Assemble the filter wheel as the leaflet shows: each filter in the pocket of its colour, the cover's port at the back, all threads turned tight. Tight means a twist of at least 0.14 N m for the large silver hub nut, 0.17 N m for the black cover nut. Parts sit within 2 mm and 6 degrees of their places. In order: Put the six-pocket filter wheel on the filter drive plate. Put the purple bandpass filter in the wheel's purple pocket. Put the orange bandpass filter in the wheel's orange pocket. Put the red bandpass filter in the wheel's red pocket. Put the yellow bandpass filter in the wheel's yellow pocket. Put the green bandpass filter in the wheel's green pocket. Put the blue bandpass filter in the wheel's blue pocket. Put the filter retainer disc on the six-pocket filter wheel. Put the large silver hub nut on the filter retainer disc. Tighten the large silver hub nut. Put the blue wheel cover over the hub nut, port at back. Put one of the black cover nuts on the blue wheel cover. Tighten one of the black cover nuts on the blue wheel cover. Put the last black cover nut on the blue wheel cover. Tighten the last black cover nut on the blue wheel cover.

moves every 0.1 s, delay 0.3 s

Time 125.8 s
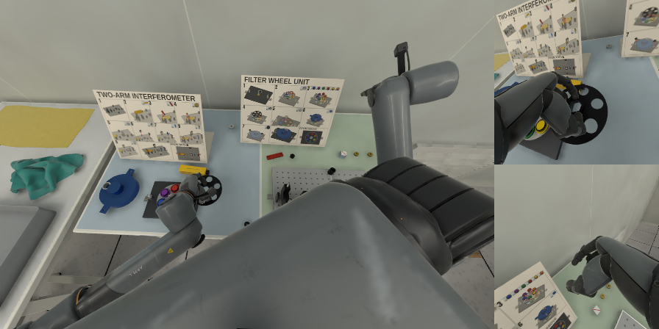C560 R604586371474576559592500540019t517522623i526571625m506544575r487540566e592605259 L457645305531594514553495415015t517476608i526433609m506455564r486458556e397598207 E472560

L449500495500496501500
L453502496500496501500
L468509498
L485515499
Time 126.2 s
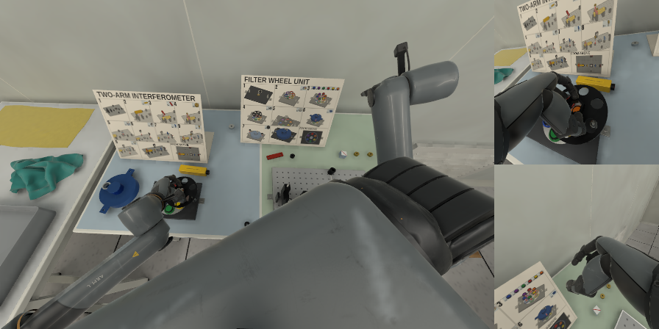C560 R604586371474576559592500540019t517522623i526571625m506544575r487540566e593605259 L434645303530594516559495419015t517476608i526433609m506455564r486458556e389586198 E472560

L495512499
hold
L500500500
hold
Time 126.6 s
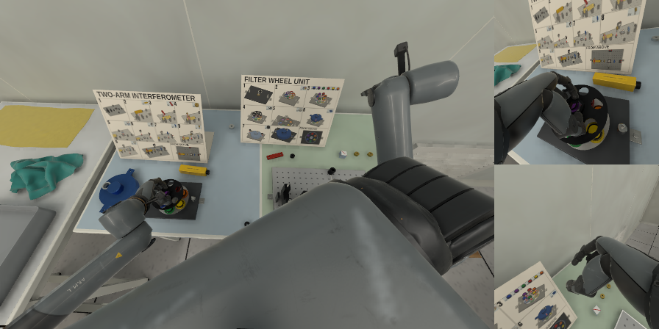C560 R604586371474576559592500540019t517522623i526571625m506544575r487540566e593605259 L425650303529594517560495420015t517476608i526433609m506455564r486458556e389583195 E472560

L500501500500499500500
L501506500
L502511499499498500500
L502514499
L501514499500499500500
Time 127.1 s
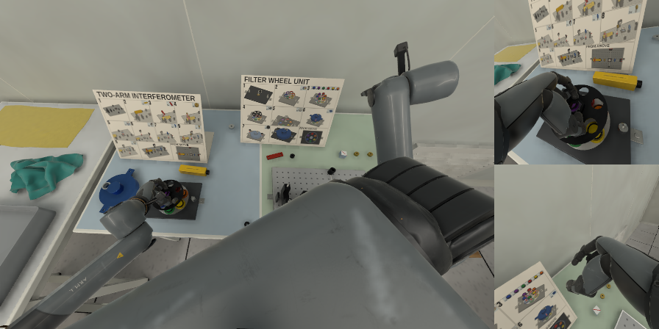C560 R604586371474576559592500540019t517522623i526571625m506544575r487540566e593605259 L425650303529594517561496421015t517476608i526433609m506455564r486458556e389584195 E472560

L500513499
L500511499e501502502
L500506500e500501502
hold
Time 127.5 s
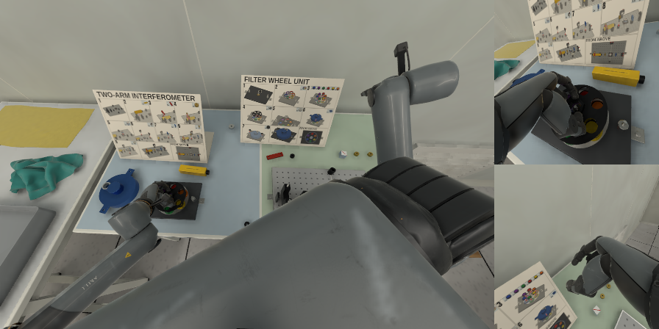C560 R604586371474576559592500540019t517522623i526571625m506544575r487540566e592605259 L426656302529594517562495422015t517476608i526433609m506455564r486458556e392588195 E472560

hold
hold
L500500500499500501500t501496499i500505498
Lt501500500i500501500
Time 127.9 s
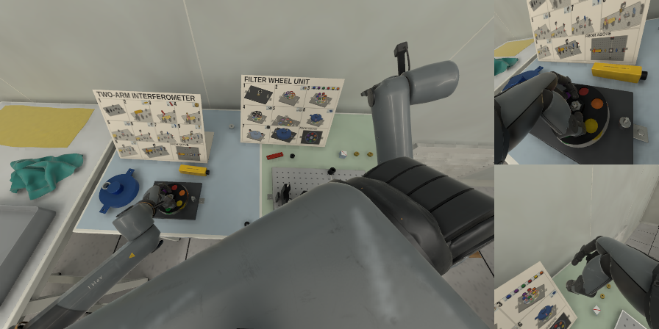C560 R604586371474576559592500540019t517522623i526571625m506544575r487540566e592605259 L426659302529594517562495422015t518476608i526433609m506455564r486458556e391588195 E472560

L500500501499500501500t500501500i500499500
L500499500t500502500i500498500
Lt499503500i500498500
L500499500t500503500i500498499
Lt500506500i501494500m500501504r500501504
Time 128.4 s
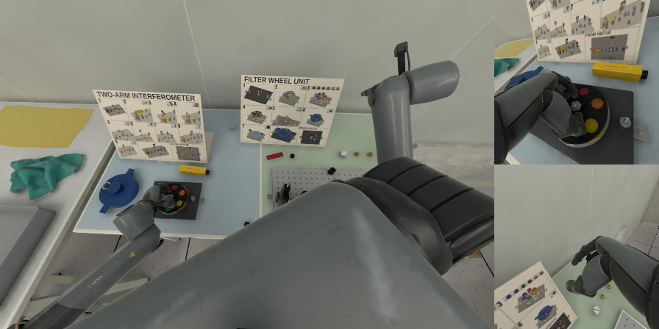C560 R604586371474576559592500540019t517522623i526571625m506544575r487540566e592605259 L426659302528595516562495422017t518477608i526432609m506455564r486458556e391588196 E472560

L500498500t500503500m500501507r500502506
L500491500i500496500m500502508r500502507
L500483500m500500506r500501506
L500475500m500500504r500500504
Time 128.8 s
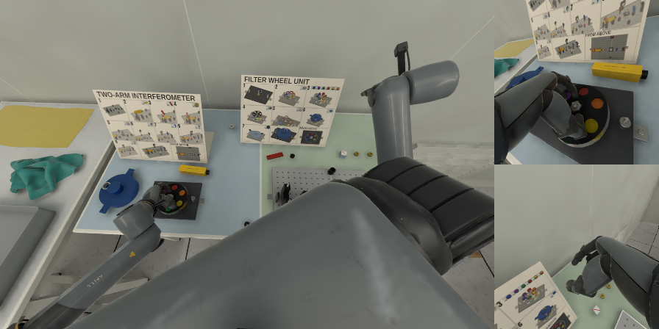C560 R604586371474576559592500540019t517522623i526571625m506544575r487540566e592605259 L426658302528595516562495422023t518482608i526427609m506456566r487458558e391588196 E472560

L500471500m500499503r500500503
L500474500e492487502
L500482500e493489502
L500491500
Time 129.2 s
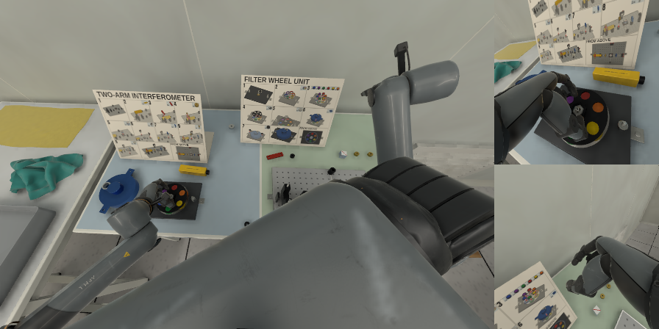C560 R604586371474576559592500540019t517522623i526571625m506544575r487540566e592605259 L426650302528595516562495422025t517482608i527425609m506457573r487460565e389584195 E472560

hold
hold
B500500499
B500500492
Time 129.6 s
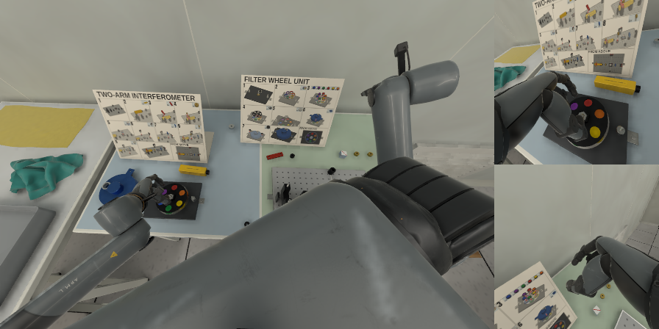C560 R604586371474576559592500540019t517522623i526571625m506544575r487540566e592605259 L426643302527595516563495422025t517482608i527425609m506456575r487460567e387581196 E472560

B500500479
R501500500 L501500501 B500500464
R502500499 B500500451
B500500441
R502501499 B500500433
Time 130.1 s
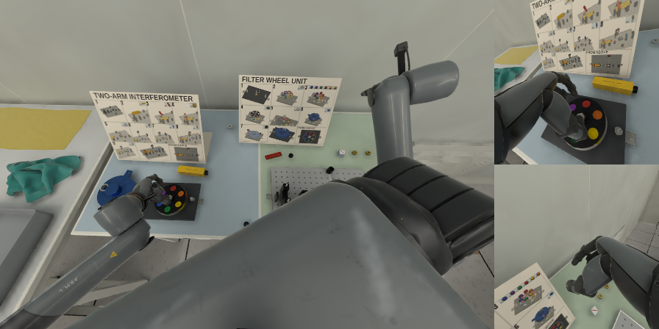C560 R604586371474577559592500540019t517522623i526571625m506544575r487540566e593605258 L426643302528595516562495422025t517482608i527425609m506456575r487460567e387581198 E472560

L501500500 B500500428
B500500426
B500500428
B500500433
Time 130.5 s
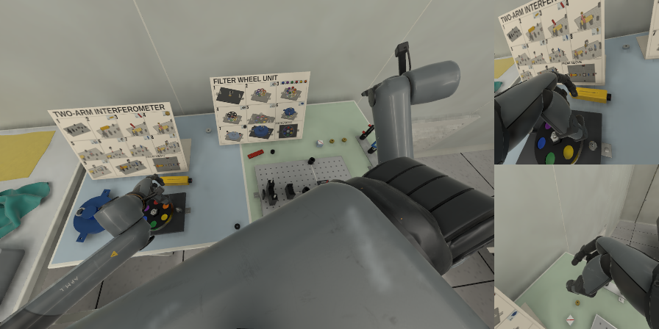C560 R604586371474577559592500540019t517522623i526571625m506544575r487540566e593605256 L426643303527595516562495422025t517482608i527425609m506456575r487460567e386581200 E472560

B500500440
B500500450
R499499500 B500500463
L499500499 B500500477
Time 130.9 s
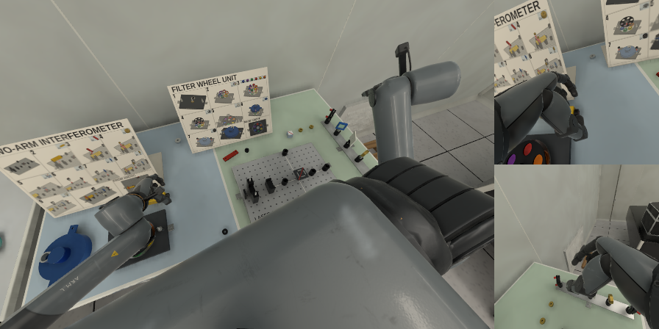C560 R604586371474576559592500540019t517522623i526571625m506544575r487540566e593605257 L426643303527595516562495422025t517482608i527425609m506456575r487460567e386582199 E472560

R498499501 B500500491
L498500499
hold
R499500500
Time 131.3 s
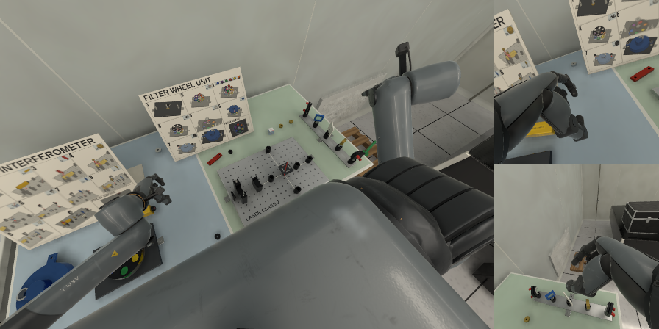C560 R604586371474576559592500540019t517522623i526571625m506544575r487540566e592605259 L426643303527595516562495422025t517482608i527425609m506456575r487460567e387581196 E472560

hold
hold
hold
Lt500501501i500499502m500500501
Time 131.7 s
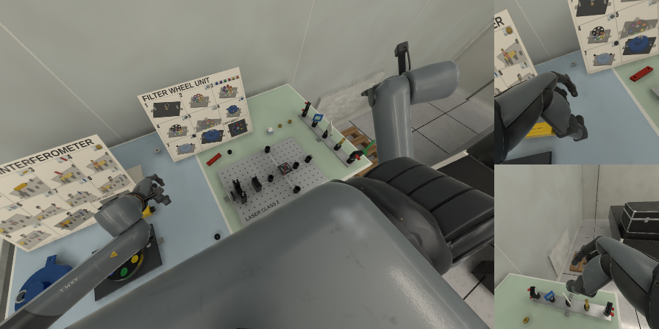C560 R604586371474576559592500540019t517522623i526571625m506544575r487540566e593605259 L426643302527595516562495422025t517482608i527425609m506456575r487460567e387581196 E472560

Lt500505507i500493509m500499511
Lt499515514i501481515m500489531
Lt499525513i502476512m500461546
Lt500524507i502481505m500441537
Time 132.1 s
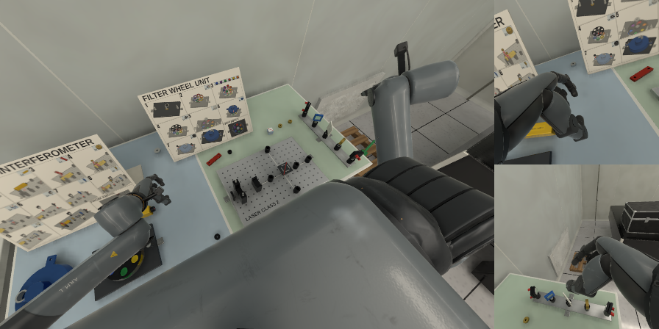C560 R604586371474576559592500540019t517522623i526571625m506544575r487540566e592605259 L426643302527595516562495422027t517483610i527423612m506456577r487460567e387581196 E472560

Lm500455519
Li500497500m500474502
Lt500503499i500496499m500488499
hold
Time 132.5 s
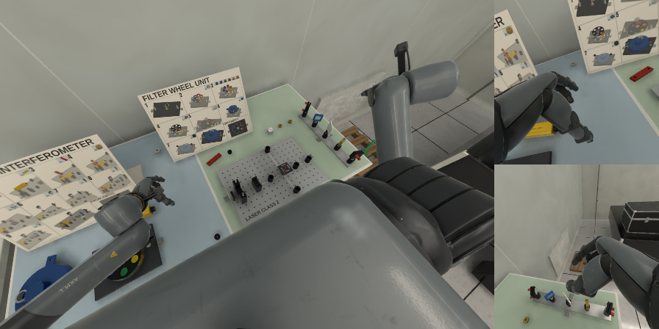C560 R604586371474576559592500540019t517522623i526571625m506544575r487540566e592605259 L426643302527595516562495422093t517510623i529397624m506405625r487460567e387581196 E472560

hold
hold
hold
hold
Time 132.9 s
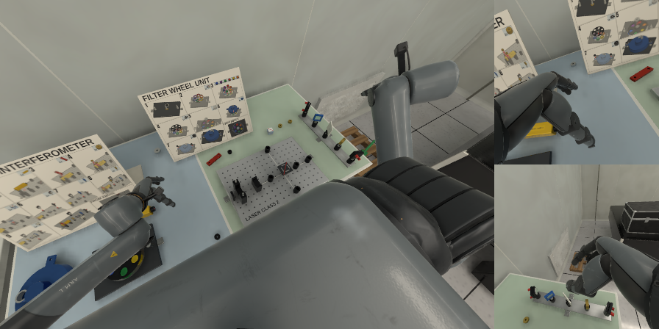C560 R604586371474576559592500540019t517522623i526571625m506544575r487540566e592605259 L426643302527595516562495422096t517513622i529396624m506393624r487460567e387581196 E472560

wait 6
L499500502t500497501i500501500m500501500
L494502510499500501500t500487502i499506501m500506500
L488503521498499503500t500482502i499511501m500512500
L481505533497499505500t500485501i499509499m500512500
L476506542497499506500t500489500m500512500
L474507545496499506500t500489500i500505499m500512500e501506542
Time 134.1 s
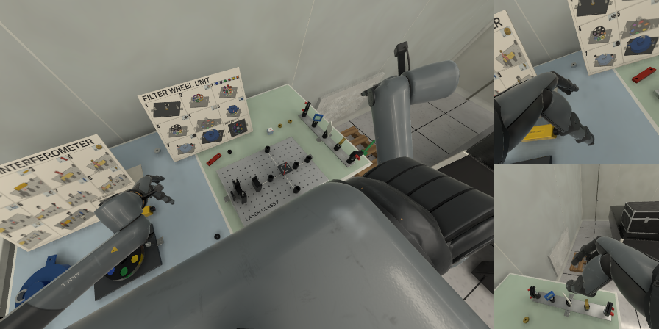C560 R604586371474576559592500540019t517522623i526571625m506544575r487540566e592605260 L423644307525596515563495422084t517502624i528403626m506399624r487460567e387583200 E472560

L475507545496499506500t500488500i499509500m500512500e502503544
L474506545497499507500t500494500i499512500m500512500e505503543
L474506544497499507500t500497500i499511500m500510500e508502542
L474506544497499506500t500498500i500505500m500505500e511500543
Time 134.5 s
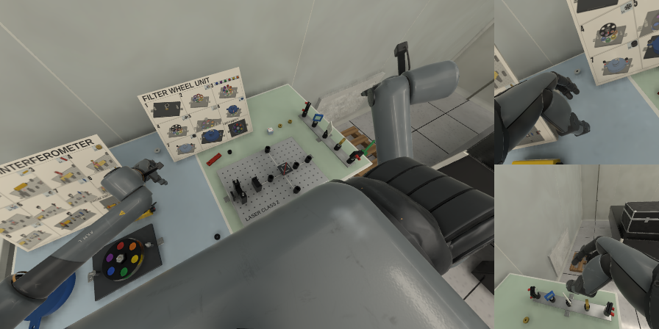C560 R604586371474576559592500540019t517522623i526571625m506544575r487540566e592605259 L412647326517598509564496423057t517487624i527413625m506414625r487460567e387586218 E472560

L475507544497499506500i500504500m500503500e514499544
L475508544497499507500t500501500i500501500e517497545
L476508541497499507500t500496499i500504499m500504499r500500499
L482510530498499505500t500498500i500501500m500501500r500500501
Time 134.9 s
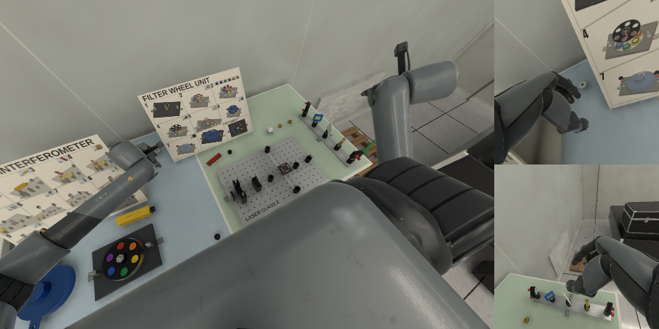C560 R604586371474576559592500540019t517522623i526571625m506544575r487540566e592605259 L400651345508600504565498424044t517484624i526423625m506423625r487460567e392586238 E472560

L490512517t500496500i500502500m500502500r500500499
L495509506500500502500t500501500i500499500m500499500r500500501
Lt500501500m500499500
Li500499500
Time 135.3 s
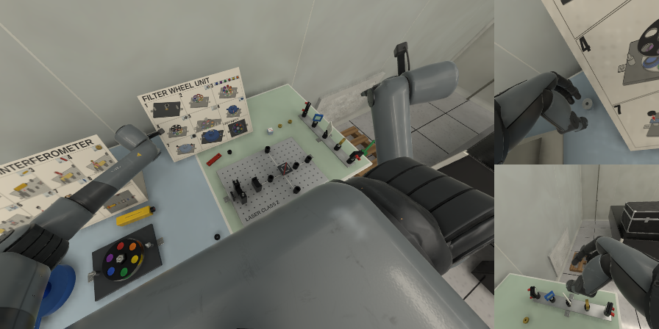C560 R604586371474577559592500540019t517522623i526571625m506544575r487540566e592605259 L392655359501600500566499425039t517481624i526425625m506425624r487460567e400585252 E472560

hold
hold
hold
L501505506
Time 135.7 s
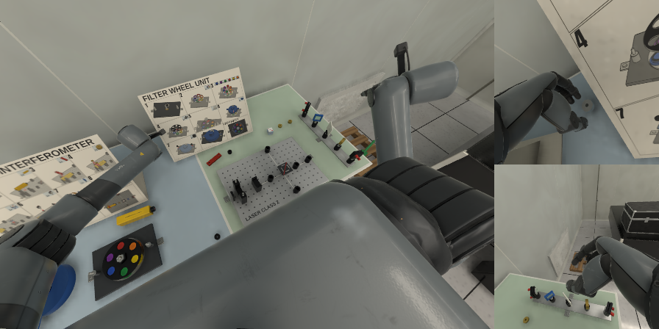C560 R604586371474576559592500540019t517522623i526571625m506544575r487540566e592605259 L392656359500600500566500425041t517482624i526424625m506425624r487460567e400585253 E472560

L502510510
L503511510
L502511507
L501510503
L500509501
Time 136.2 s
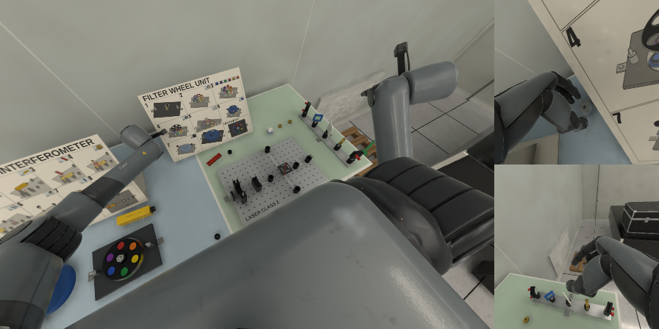C560 R604586371474576559592500540019t517522623i526571625m506544575r487540566e592605259 L392659362500600500566500425041t517482624i526424625m506425624r487460567e404586257 E472560

L500506500
hold
hold
L500492500
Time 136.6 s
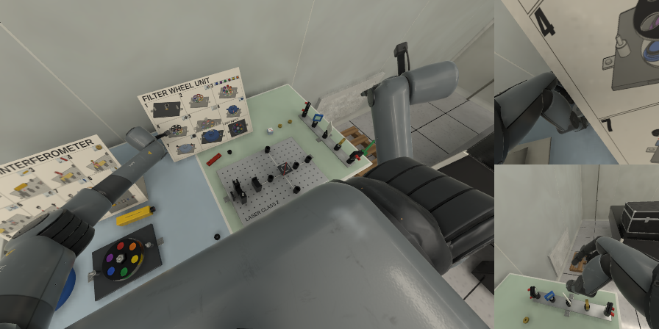C560 R604586371474576559592500540019t517522623i526571625m506544575r487540566e592605259 L392663363500600500566500425041t517482624i526424625m506425624r487460567e407587258 E472560

L499483500
L499479500
L500482499
L500489500
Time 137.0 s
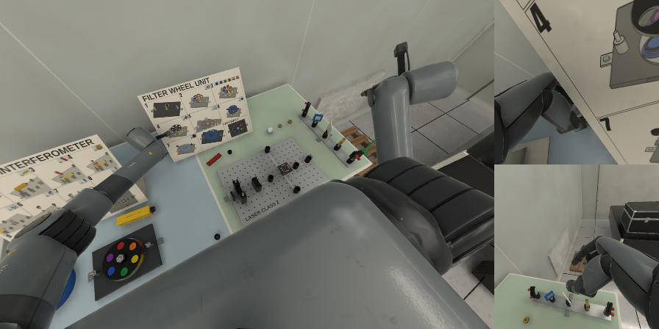C560 R604586371474576559592500540019t517522623i526571625m506544575r487540566e592605259 L392661363499600500566500425041t517482624i526424625m506425624r487460567e405586257 E472560

hold
L500500500
hold
L500498500
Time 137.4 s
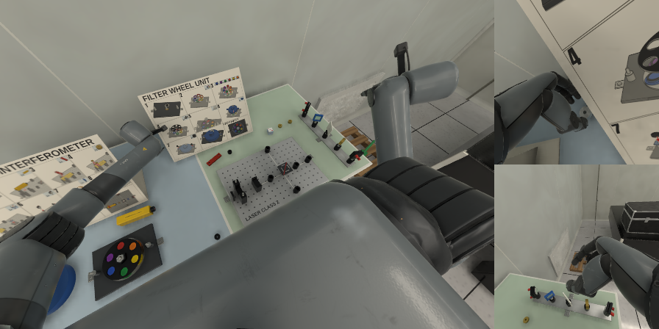C560 R604586371474576559592500540019t517522623i526571625m506544575r487540566e592605259 L392655363499600500566500425041t517482624i526424625m506425624r487460567e403585257 E472560

L500491500e494494499
L500485499
L499492493
L497503488
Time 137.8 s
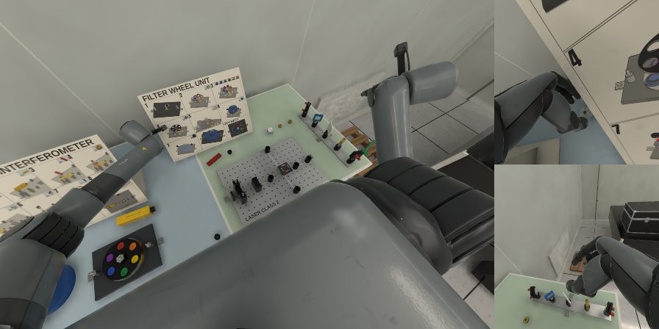C560 R604586371474576559592500540019t517522623i526571625m506544575r487540566e592605259 L392654363500600500566500425041t517482624i526424625m506425624r487460567e402584256 E472560

L498513490
L498515495
L500510498
hold
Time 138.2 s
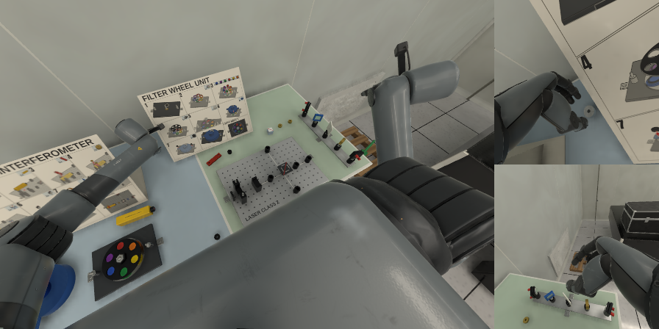C560 R604586371474576559592500540019t517522623i526571625m506544575r487540566e592605259 L392652360499600500566500425041t517482624i526424625m506425624r487460567e400584253 E472560

hold
hold
L501504505
L502509510
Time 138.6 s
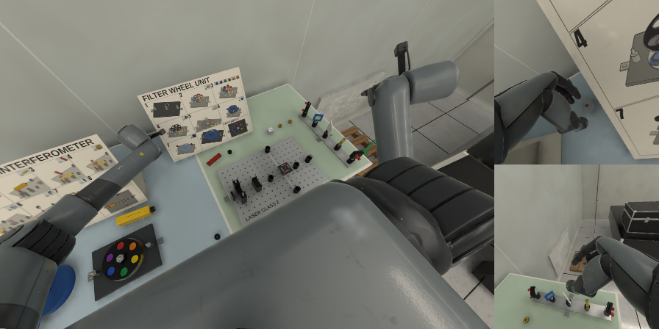C560 R604586371474576559592500540019t517522623i526571625m506544575r487540566e592605259 L392656359500600500566500425041t517482624i526424625m506425624r487460567e400585252 E472560

L503512511
L502512508
L501511504
L500509500
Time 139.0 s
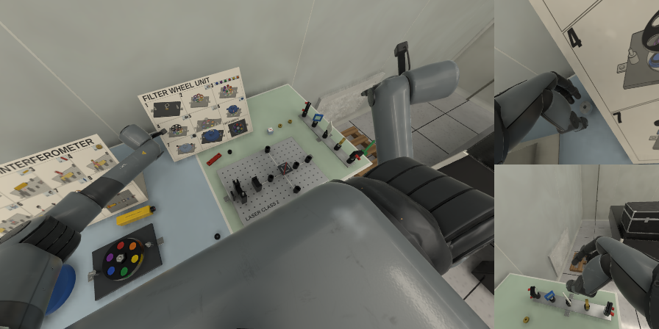C560 R604586371474576559592500540019t517522623i526571625m506544575r487540566e593605260 L392658362500600500566500425041t517482624i526424625m506425624r487460567e404586257 E472560

L500506499
hold
hold
L500492500
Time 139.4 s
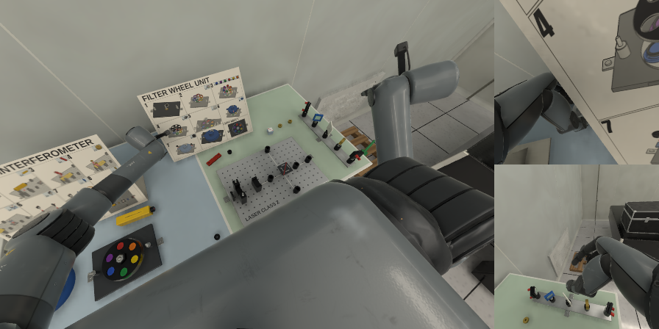C560 R604586371474576559592500540019t517522623i526571625m506544575r487540566e592605259 L392663363500600500566500425041t517482624i526424625m506425624r487460567e407587258 E472560

L499483500
L499479500
L500482500
L501489500
